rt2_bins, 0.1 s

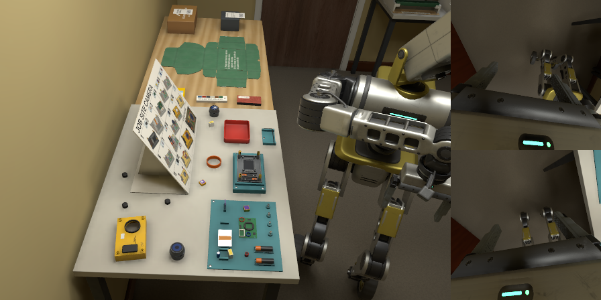R 401 44 236, 0 0 -100, 0 -100 0, 110. L 236 359 296, 0 0 -100, 0 -100 0, 110. Base. Camera 1121 -209 942, -71 -23 -67, -34 94 4

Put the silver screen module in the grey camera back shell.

0 128 128 128 128 128 128 0 128 128 128 128 128 128 0 130 128 121
